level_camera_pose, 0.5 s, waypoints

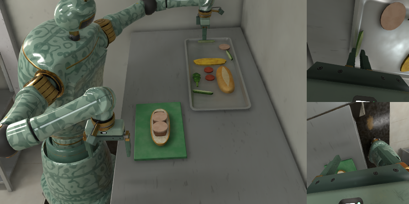R -186 816 807, 0 100 0, -100 0 6, 110. L 219 916 1739, 0 100 0, -7 0 -100, 14. Base. Camera 1774, -4 61 79, 100 6 0
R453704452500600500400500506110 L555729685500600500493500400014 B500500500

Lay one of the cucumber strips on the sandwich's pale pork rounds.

L558731683500600501493501400009
